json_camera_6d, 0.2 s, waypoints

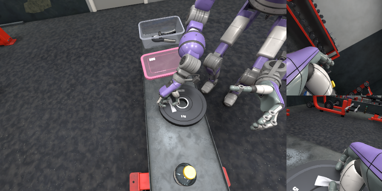R 127 56 684, 17 83 53, -98 18 3, 16, tips 17 25 107, 17 68 107, 6 44 74, -10 40 66. L 289 24 391, -98 15 -16, -22 -79 57, 96, tips 15 12 123, 21 -106 124, 4 -106 125, -13 -107 122. Camera 1081, -12 -53 -84
{"right": {"position": [0.127, 0.056, 0.684], "rotation": [0.070, 0.526, -0.848, -0.984, 0.177, 0.029], "gripper": 0.016, "thumb": [0.017, 0.025, 0.107], "index": [0.017, 0.068, 0.107], "middle": [0.006, 0.044, 0.074], "ring": [-0.010, 0.040, 0.066]}, "left": {"position": [0.289, 0.024, 0.391], "rotation": [0.040, -0.593, -0.805, -0.218, -0.791, 0.572], "gripper": 0.096, "thumb": [0.015, 0.012, 0.123], "index": [0.021, -0.106, 0.124], "middle": [0.004, -0.106, 0.125], "ring": [-0.013, -0.107, 0.122]}}

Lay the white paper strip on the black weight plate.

{"right": {"position": [0.126, 0.051, 0.677], "rotation": [0.070, 0.526, -0.848, -0.984, 0.177, 0.029], "gripper": 0.016, "thumb": [0.017, 0.024, 0.107], "index": [0.017, 0.069, 0.107], "middle": [0.006, 0.044, 0.075], "ring": [-0.010, 0.040, 0.065]}, "left": {"position": [0.289, 0.024, 0.391], "rotation": [0.039, -0.593, -0.804, -0.218, -0.791, 0.572], "gripper": 0.096, "thumb": [0.015, 0.012, 0.123], "index": [0.021, -0.106, 0.124], "middle": [0.004, -0.106, 0.125], "ring": [-0.013, -0.107, 0.122]}}
